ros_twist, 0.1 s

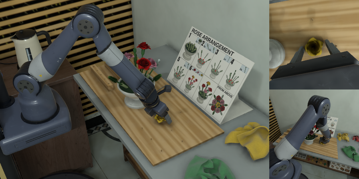R 525 -235 856, 42 9 -90, 22 -98 0, 76. Base. Camera -77 -1223 1841, 35 73 -58, 88 -47 -6

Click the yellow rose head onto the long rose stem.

twist: {linear: {x: -0.002, y: -0.002, z: -0.014}, angular: {x: 0.00, y: 0.00, z: 0.00}}
gripper: {position: 0.036}
cmd_vel: {linear: {x: 0.000, y: 0.000}, angular: {z: 0.00}}
